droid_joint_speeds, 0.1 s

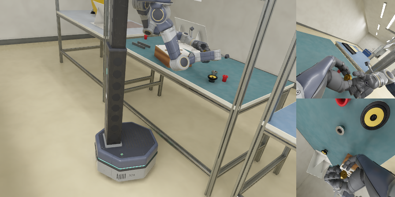R joints 33 34 -52 68 92 -68 100, 549 -4 998, 17 95 26, 4 26 -97, 40, tips 15 19 125, 24 74 126, 6 74 125, -10 40 66, -21 39 60. L joints 45 45 -82 70 126 -37 -7, 556 12 1005, -17 -95 -26, -98 18 0, 17, tips 16 -26 125, 24 -56 125, 7 -60 125, -10 -43 56, -22 -42 51. Torso joints 669. Base. Camera -399 -1528 1502, 30 83 -48, 95 -28 10

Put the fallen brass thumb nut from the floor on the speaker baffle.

[-0.01, 0.01, 0.00, -0.01, 0.00, 0.00, 0.00, 0.58, 0.000, 0.000, 0.000, 0.000, 0.000, 0.000, 0.000, 0.000, 0.000, 0.000, 0.000, 0.000, 0.000, 0.000, 0.000, 0.00, 0.00, 0.00, 0.00, 0.00, 0.00, 0.00, 0.98, 0.000, 0.000, 0.000, 0.000, 0.000, 0.000, 0.000, 0.000, 0.000, 0.000, 0.000, 0.000, 0.000, 0.000, 0.000, 0.000, 0.000, 0.000, 0.00]
